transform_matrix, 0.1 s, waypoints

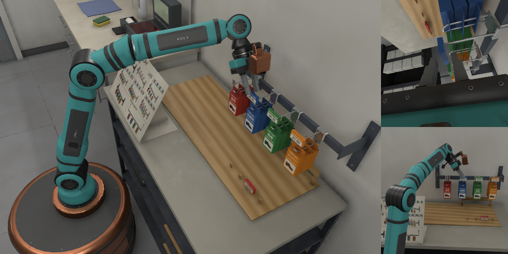R 608 -550 342, -14 -56 -82, 97 -26 1, 28. Base. Camera -208 -1056 1031, 51 51 -69, 72 -69 3
matrix: 0.217 0.967 -0.136 0.608 0.787 -0.256 -0.561 -0.550 -0.577 0.015 -0.816 0.342; gripper: 0.028
base: 0.000 0.000 0.000

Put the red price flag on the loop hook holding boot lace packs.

matrix: 0.497 0.867 0.035 0.578 0.650 -0.346 -0.676 -0.563 -0.574 0.359 -0.736 0.369
base: 0.001 -0.001 0.000
